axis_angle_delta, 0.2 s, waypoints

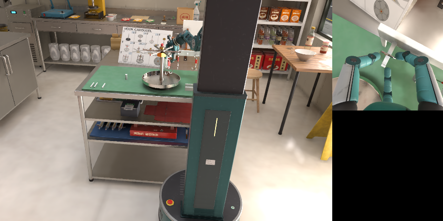R 669 265 930, 44 17 -88, 0 -98 -19, 42, tips 0 -29 152, 26 15 152, -25 15 152. Base. Camera -1245 185 1558, 87 4 -49, 7 -100 4

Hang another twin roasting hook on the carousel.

position: 0.6 0.6 -1.1; rotation: 0.58 -0.73 0.35 0.1; gripper: 3.2; thumb: 0.0 0.5 0.0; index: -0.4 -0.2 0.0; middle: 0.3 -0.2 0.0
base: 0.0 0.0 0.0
